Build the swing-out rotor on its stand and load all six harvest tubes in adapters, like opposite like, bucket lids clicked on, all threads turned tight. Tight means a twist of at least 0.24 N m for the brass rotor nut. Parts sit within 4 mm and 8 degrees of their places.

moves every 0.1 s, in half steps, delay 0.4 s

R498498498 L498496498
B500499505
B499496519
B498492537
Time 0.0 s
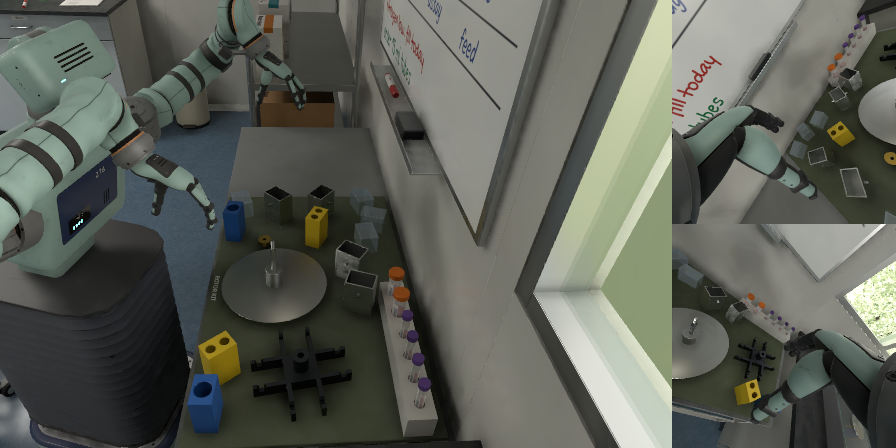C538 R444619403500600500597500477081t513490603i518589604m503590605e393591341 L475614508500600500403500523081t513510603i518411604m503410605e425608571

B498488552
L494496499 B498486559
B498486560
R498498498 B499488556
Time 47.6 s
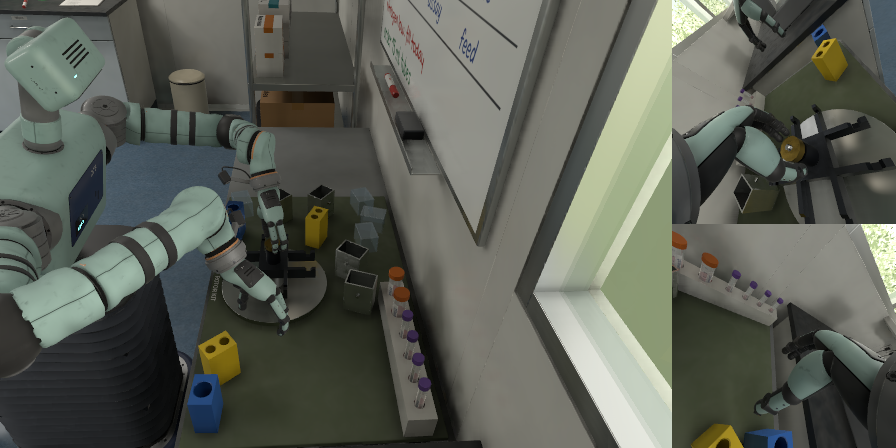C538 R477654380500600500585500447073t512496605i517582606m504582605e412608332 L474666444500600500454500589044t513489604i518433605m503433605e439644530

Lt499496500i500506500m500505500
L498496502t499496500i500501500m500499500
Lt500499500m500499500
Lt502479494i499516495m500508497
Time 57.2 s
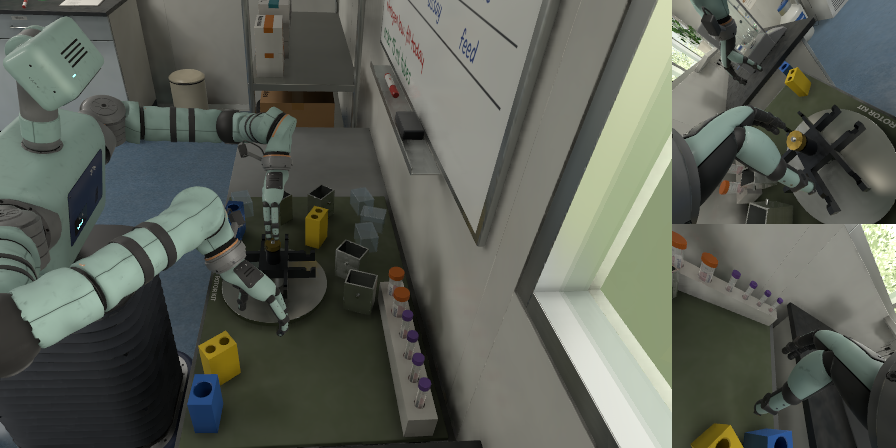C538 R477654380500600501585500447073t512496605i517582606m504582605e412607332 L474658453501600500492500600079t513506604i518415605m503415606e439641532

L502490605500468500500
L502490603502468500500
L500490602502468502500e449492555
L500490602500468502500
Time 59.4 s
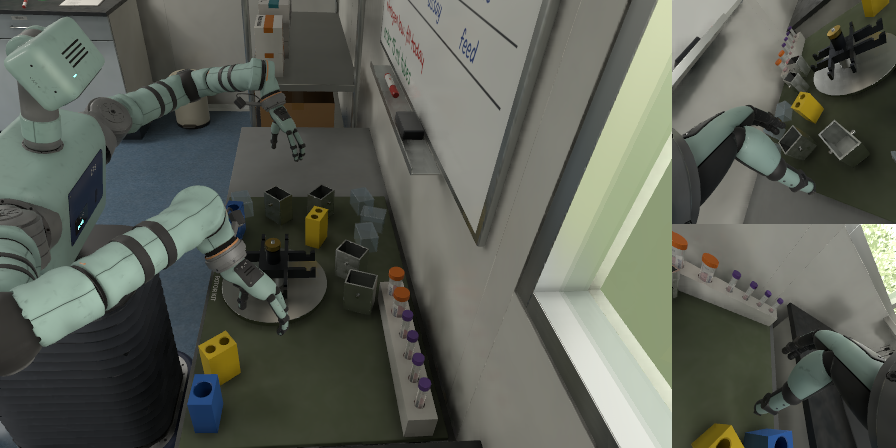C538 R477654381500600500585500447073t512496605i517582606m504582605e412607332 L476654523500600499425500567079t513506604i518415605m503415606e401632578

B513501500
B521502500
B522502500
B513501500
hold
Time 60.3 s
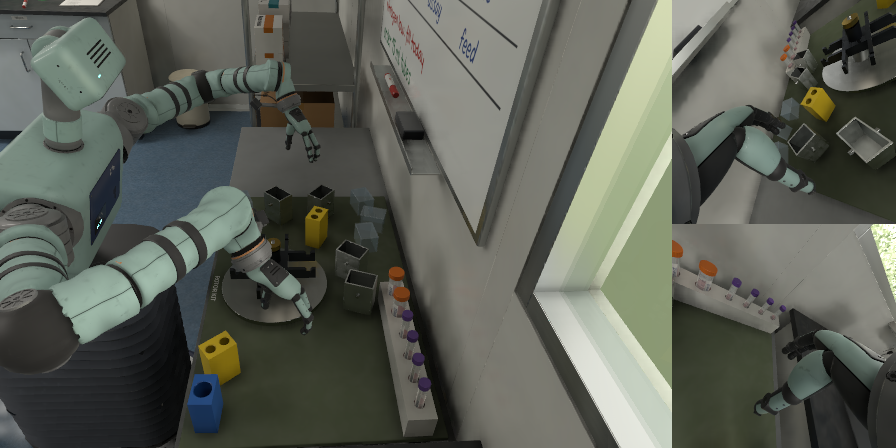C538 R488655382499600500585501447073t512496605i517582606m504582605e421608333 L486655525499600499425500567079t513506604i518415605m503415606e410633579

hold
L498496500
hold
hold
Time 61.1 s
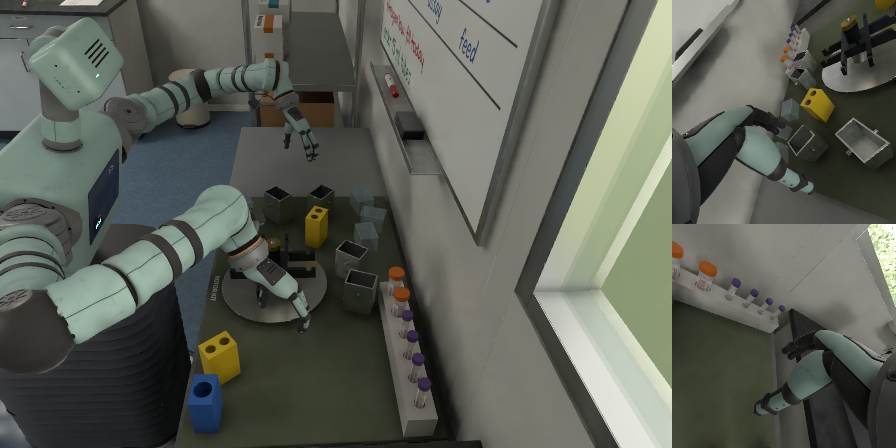C538 R485654382500600500585500447073t512496605i517582606m504582605e420607333 L484654524500600499425500567079t513506604i518415605m503415606e410632579

R541518596
R541520596
R541522596
R543524596e555504596
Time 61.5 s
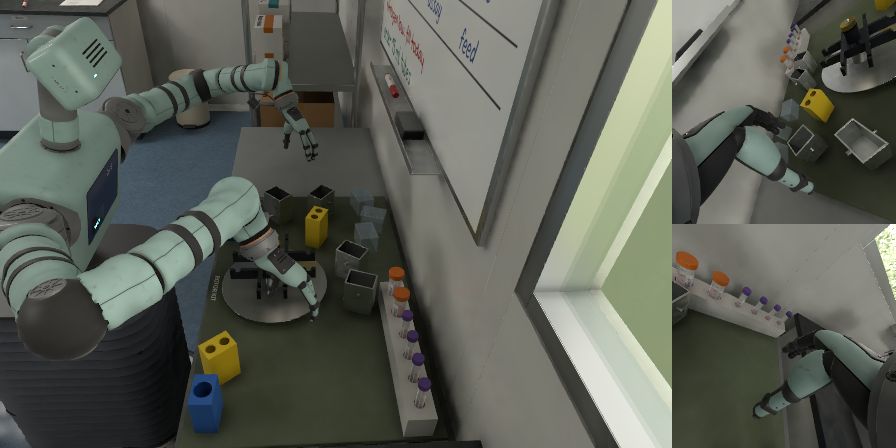C538 R490655391499600500585501447079t512493604i518585606m504585605e430608340 L484654524500600500425500567079t513506604i518415605m503415606e410633579

R543524594e547496603
R543522594e539504602
R543524596
R543524594e526522609
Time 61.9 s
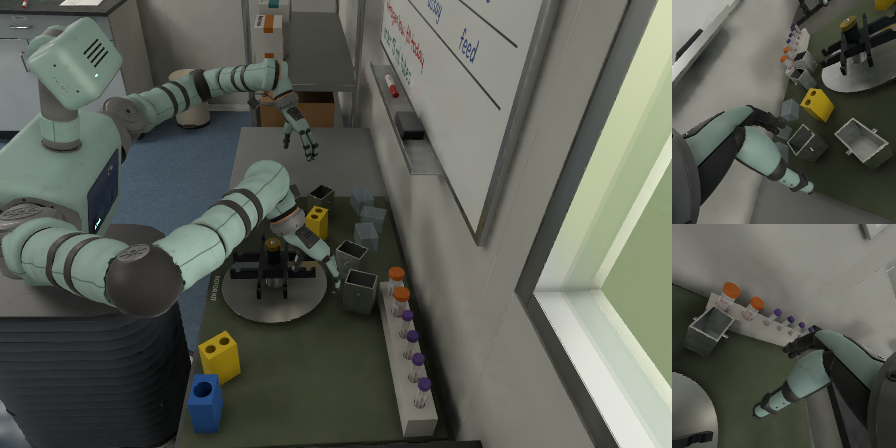C538 R501661416499600500585501447079t512493604i518585606m504585605e448610364 L484654524500600500425500567079t513506604i518415605m503415606e410632579

R542524590e516522610
R537522582e509532601
R526518561
R517514536
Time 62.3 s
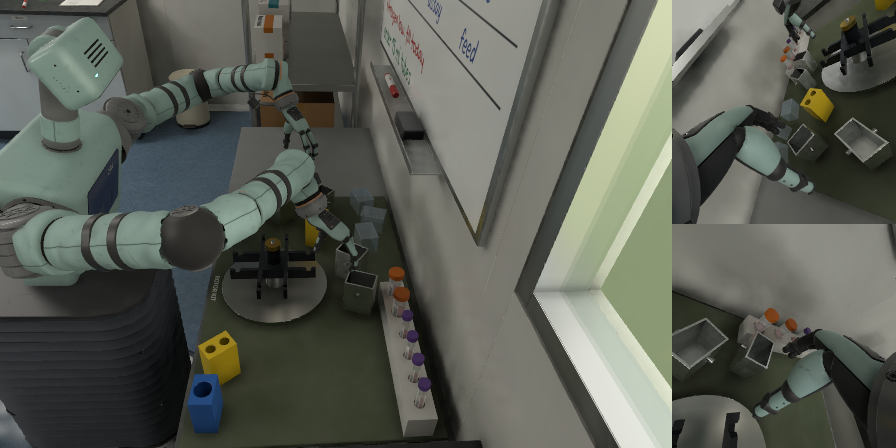C538 R510666434499600500585501447079t512493604i518585606m504585605e454611381 L484654524500600499425500567079t513506604i518415605m503415606e410632579

R508506517
R502502504
R500498500500500498500
hold
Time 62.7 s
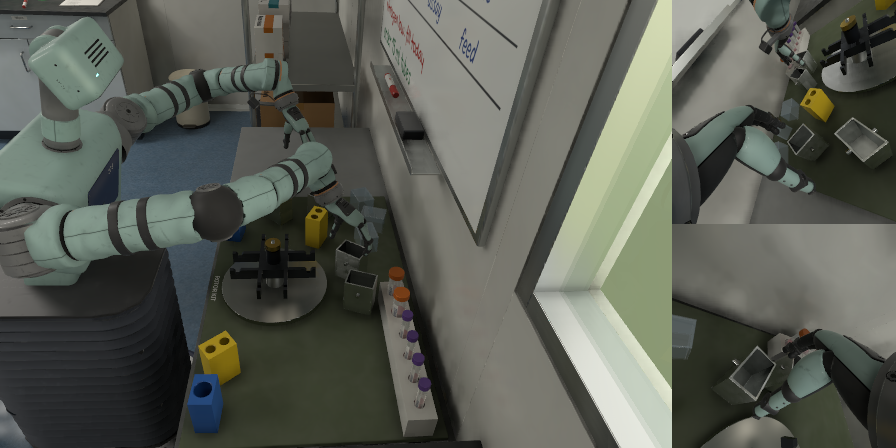C538 R518672452499600500585501447079t512493604i518585606m504585605e456616402 L484654525500600499425500567079t513506604i518415605m503415606e410632579

hold
hold
hold
hold
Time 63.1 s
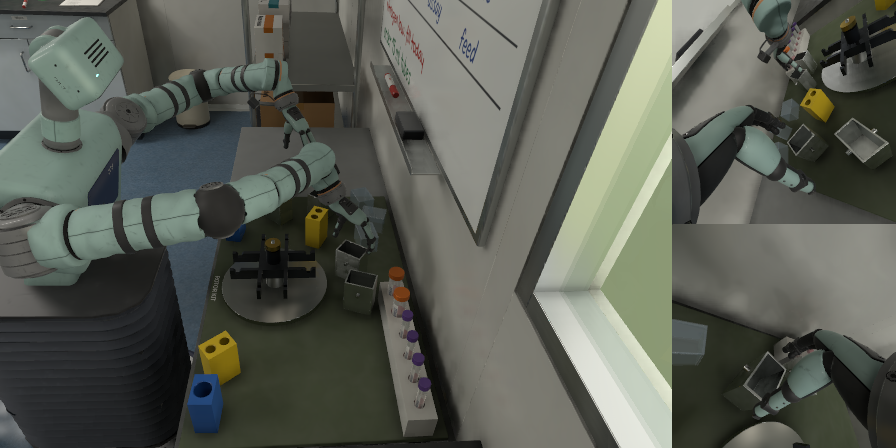C538 R519673455500600500585500447079t512493604i518585606m504585605e456618406 L484654524500600499425500567079t513506604i518415605m503415606e410632579

R496498496
R497498492
hold
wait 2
R498514500t500503500i500498500m500497500
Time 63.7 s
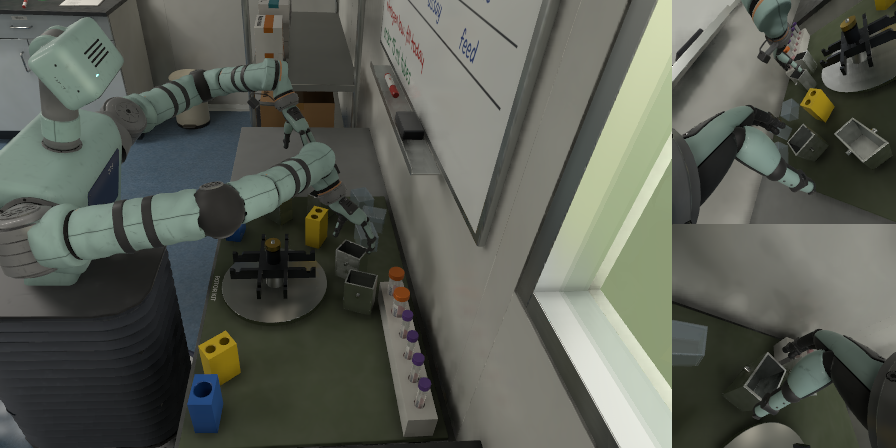C538 R519673455500600500585500447079t512493604i518585606m504585605e456618406 L484654524500600499425500567079t513506604i518415605m503415606e410632579

R498530502t500505500i500497500m500495500
R498528500t500505500i500497500
R498516500t500504500i500497500m500495500
R498506498t500504500i500497500m500495500
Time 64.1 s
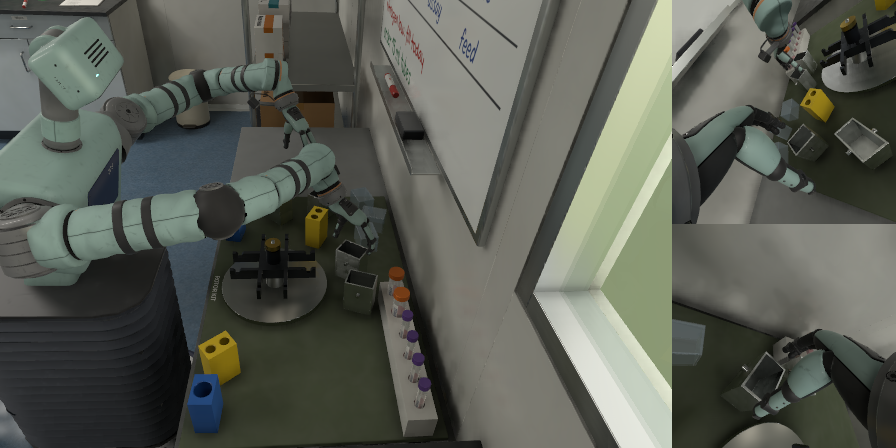C538 R519673454500600500585500447079t512493604i518585606m504585605e456618405 L484654524500600499425500567079t513506604i518415605m503415606e410632579

R496502498t500504500i500497500m500495500
Rt500504500i500497500m500495500
Rt500504500i500497500m499500500
Rt500499500
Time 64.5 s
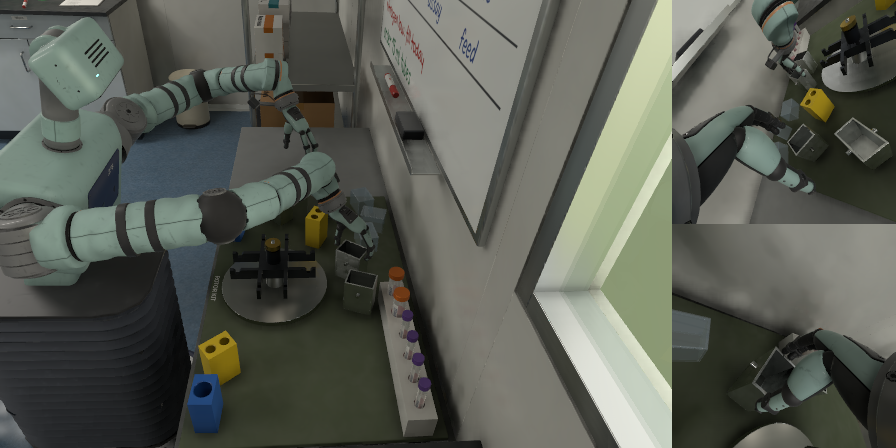C538 R520679455500600500585500447069t512499605i517581606m504580605e456621406 L484654524500600499425500567079t513506604i518415605m503415606e410632579

Rt500499500i500497500m500501500
Rt500507500m500497500
Rt501516500i500492501m500494500
Rt501523498i500488500m500492499
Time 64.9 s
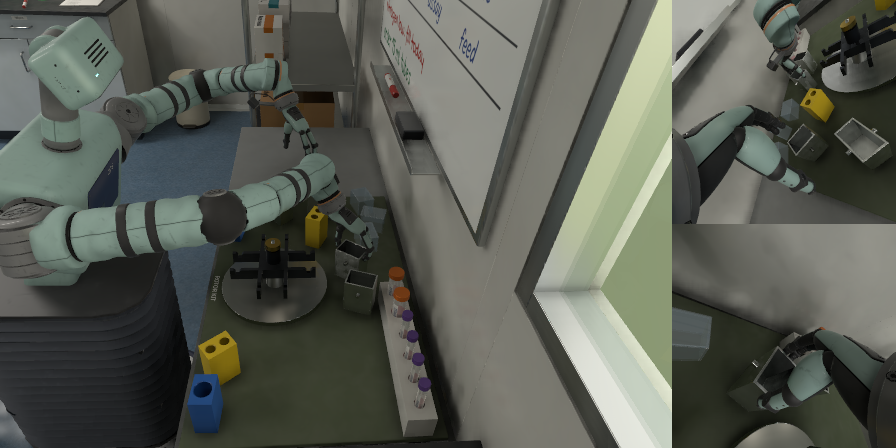C538 R520680455500600500585500447062t513502605i517577606m503577605e457622406 L484654524500600499425500567079t513506604i518415605m503415606e410632579

hold
Ri500487499m500491499
hold
Ri500487500
hold
R496492498500498500500 L494498495
R496474498500494500500 L485506487
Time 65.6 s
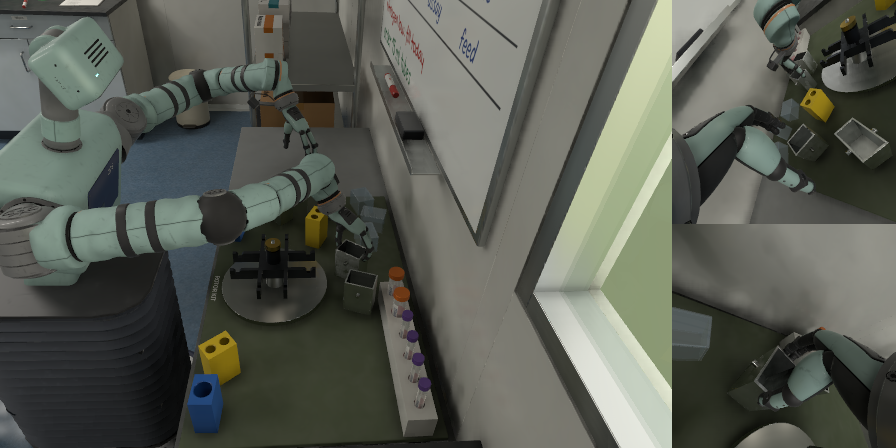C538 R520680455500600500585500447059t513504604i518576605m503576605e457622406 L484654524500600499425500567079t513506604i518415605m503415606e410632579

R494452495500490500500 L474518475
R487432493500480500500 L461536464
R477422490500470500500 L454550458
R463424485502466500500e496464439 L456554458
R450432479502466500500 L461552464
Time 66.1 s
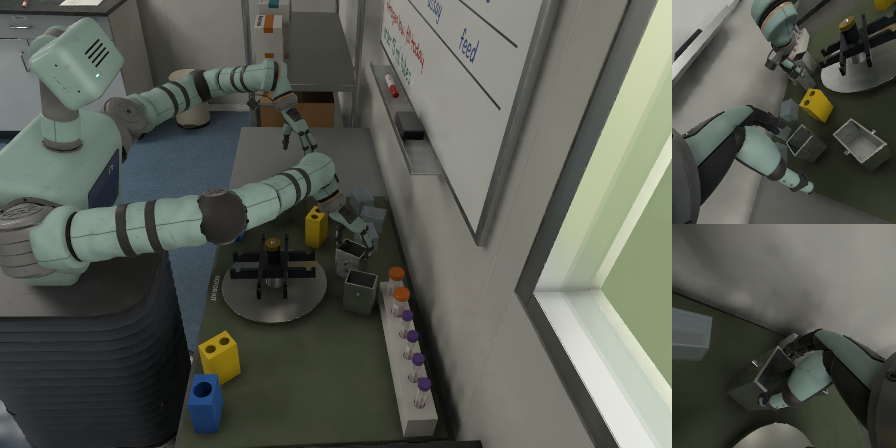C538 R519677455500600500587500450059t513504604i518576606m503576605e456618404 L482656523500600499425500567079t513506604i518415605m503415606e408633580

R440444474500466500500 L472542473
R432456472500466500500 L482526482
R428474471500466500500 L489512491
R434488474500470502500 L494504495
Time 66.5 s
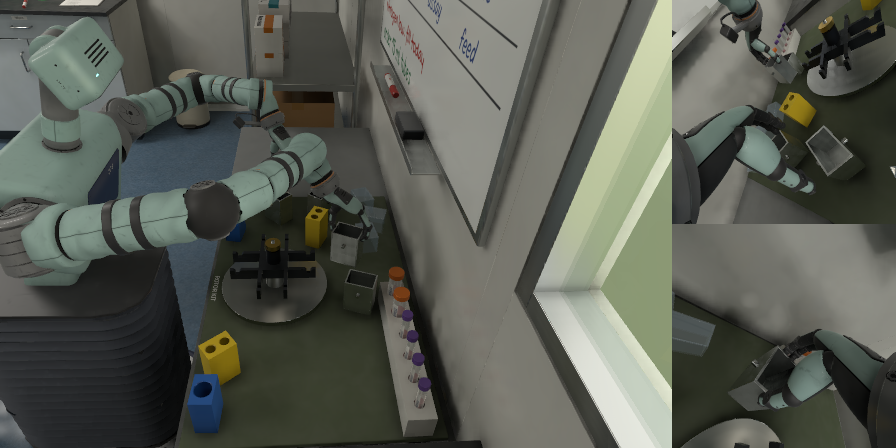C538 R515663453500600500594500467059t513504604i518576606m503576605e456611395 L475665515500600500425500567079t513506604i518415605m503415606e406636581

R452502481500478502500
R473510489500484502500
R486508495
R494504497
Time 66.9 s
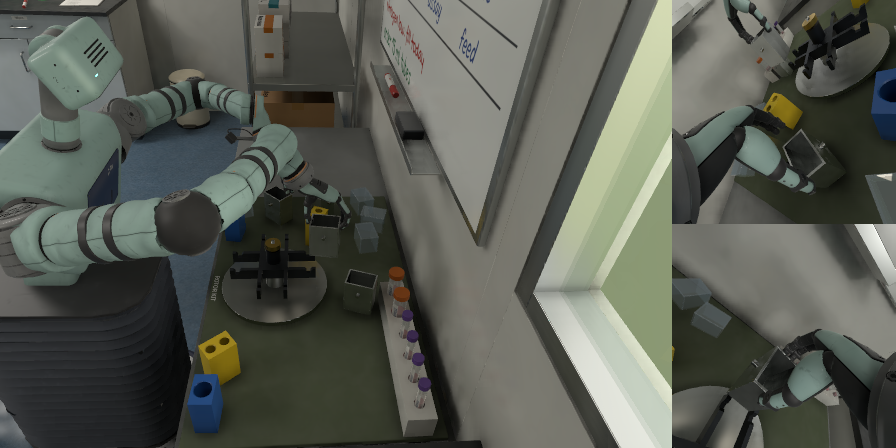C538 R501654448502600500600498493059t513504604i518576606m503576605e452604378 L470673511500600499425500567079t513506604i518415605m503415606e405639581

hold
hold
R496496498500498500500
hold
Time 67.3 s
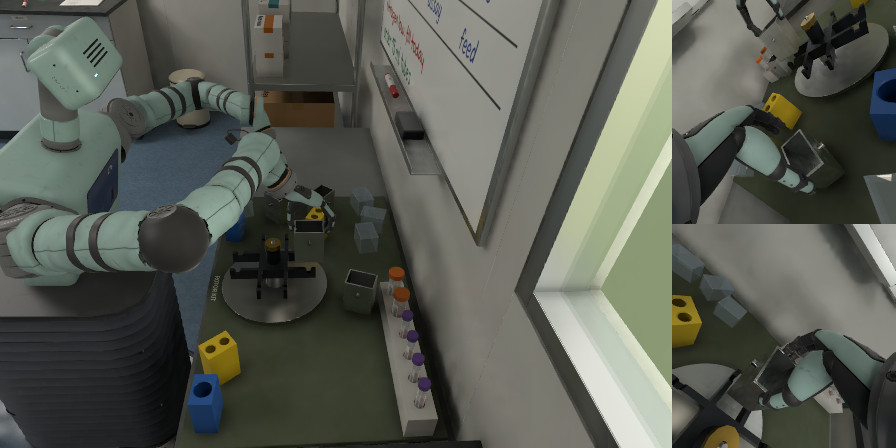C538 R494656445501600500600499505059t513504604i518576606m503576605e450605371 L470673511500600499425500567079t513506604i518415605m503415606e405639581

R498496498500500500500
L498500498t500496500i500503500m501502500
R498496498500498500500 L500514498502502498500t500494500i500505500m501504500
R496496498500496500500 L500528498i500505500m500504500
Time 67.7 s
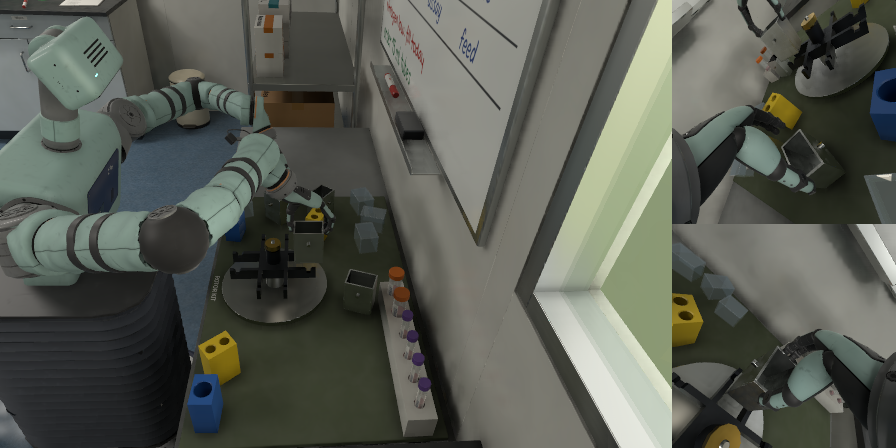C538 R494656445500600500600500506059t513504604i518576606m503576605e450605371 L470673511500600499425500567079t513506604i518415605m503415606e405639581

L498528500t500495500i500505500m500504500
R496498498 L498518500t500494500i500505500m500504500
R498502498 L498508498t500494500i500505500m500505500
R498506498 Lt500499500i500505500m500505500
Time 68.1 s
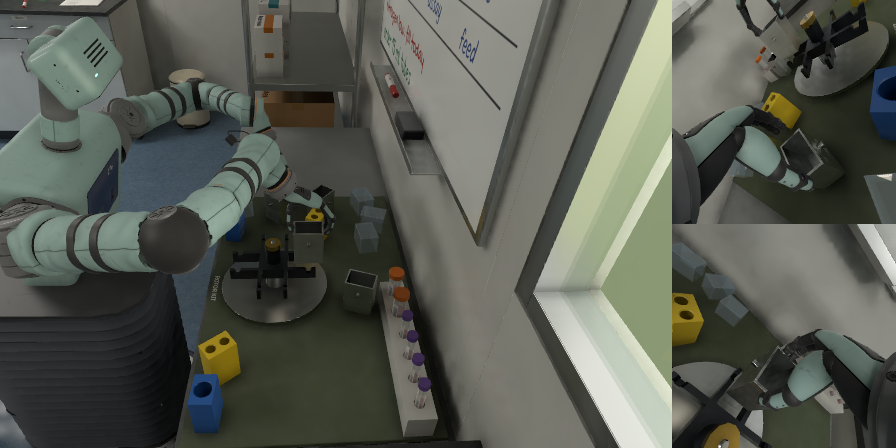C538 R494656445500600500600500506059t513504604i518576606m503576605e450605371 L471675511500600500426500567073t513503604i518418605m504416606e405640581

R498512498 Li500499500m500505500
R498516498 Li500499500m500501500
R498526500 Lt500490500i500505500m500501499
R496534500t499521498i499487500m501492499 Lt501481499i500511500m500504499
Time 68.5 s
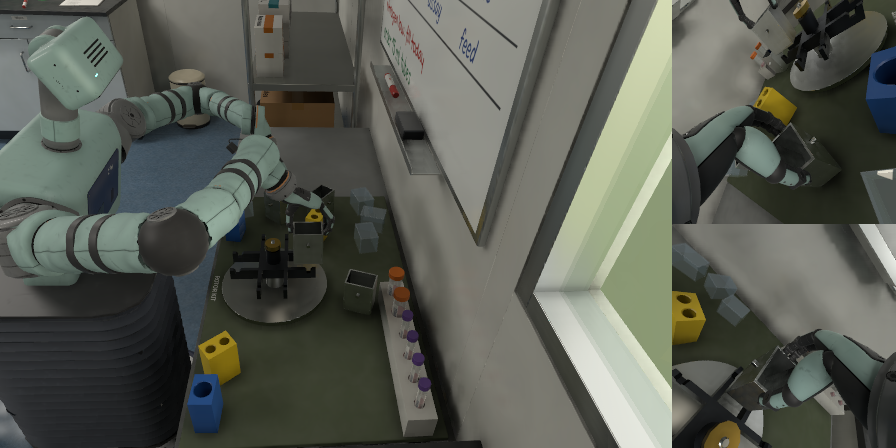C538 R494657445500600500600500507059t513504604i518576606m503576605e450606371 L471679511501600500426500567062t513498604i518424605m504422606e404643581

R496538498 Lt501476498i500515499m500507499
R498540498 Li499515500
R498538498 Lt501477498i499516499m500509499
R498536498
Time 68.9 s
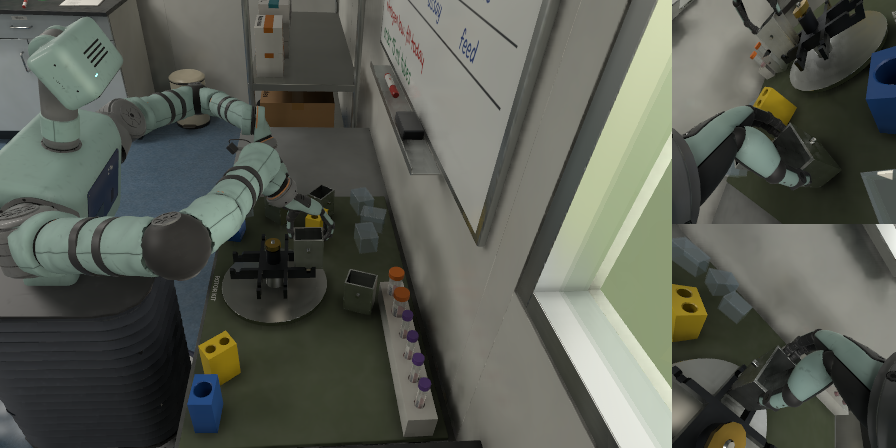C538 R494662445500600500600500507059t513504604i518576606m503576605e451608371 L471680511501600500426500567061t513498604i518424605m503424605e404643581

R496524498
R496512498
hold
hold
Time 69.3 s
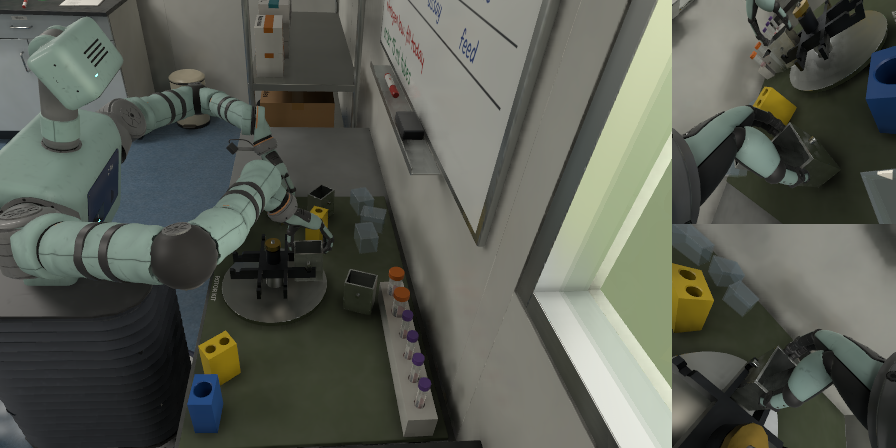C538 R494671445500600500600500507059t512505604i517576606m504576605e452613371 L471680511500600500426500567059t512496604i518425605m503424605e404643581

Rt501521498
R498496498
Rt501516499i500490500m500493499
Rt500505500i500497500m500498500
